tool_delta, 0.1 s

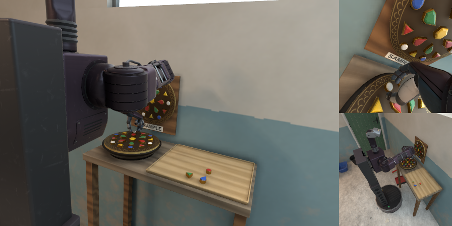R -150 352 986, 0 100 0, 81 0 59, 30, tips 13 18 104, 20 61 105, 6 60 105, -9 35 47, -19 35 43. Base. Camera 422, 2 25 97, 100 -7 0

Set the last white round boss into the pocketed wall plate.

R486495472500500488521t500489500i500511500m500511500r500498504l501499504 B500500500
